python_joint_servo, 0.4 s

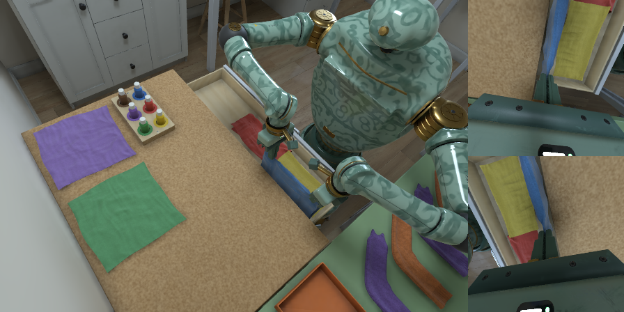R joints 108 24 -91 109 -117 94 -34, 474 -21 854, 0 18 -98, 100 -1 0, 2. L joints 99 50 -80 120 -122 104 -54, 471 170 856, 0 -17 -98, -100 1 -1, 2. Torso joints 181. Base. Camera 947 237 1636, -39 -35 -85, -78 61 11
right.servo_j([1.879, 0.419, -1.593, 1.896, -2.036, 1.645, -0.585])
right.gripper.move(0.002)
left.servo_j([1.724, 0.879, -1.401, 2.093, -2.123, 1.822, -0.945])
left.gripper.move(0.002)
torso.move(0.181)
base.move(0.000, 0.000, 0.000)

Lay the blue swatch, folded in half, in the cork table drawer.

right.servo_j([1.778, 0.430, -1.653, 1.987, -2.149, 1.567, -0.464])
right.gripper.move(0.004)
left.servo_j([1.598, 0.915, -1.443, 2.187, -2.220, 1.716, -0.846])
left.gripper.move(0.004)
